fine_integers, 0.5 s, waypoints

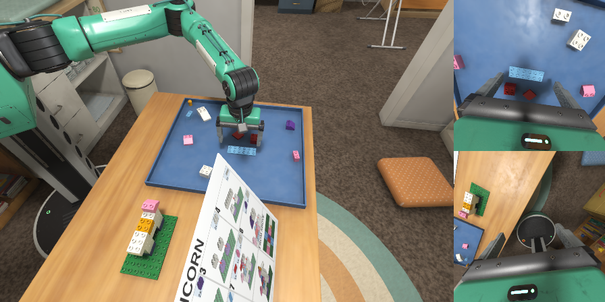R 498 11 1102, 0 0 -100, 0 -100 0, 110. L 439 649 851, -1 0 -100, -62 -79 0, 110. Base. Camera 865 385 1398, -57 29 -77, 49 87 -3
49824,1058,110184,31414,-5,11,11000,43851,64913,85132,29672,-10292,-130,10959,0,0,0

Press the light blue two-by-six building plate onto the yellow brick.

49845,1032,110169,31421,-7,5,11000,43482,66156,84184,29714,-10317,-158,10959,-3,4,3
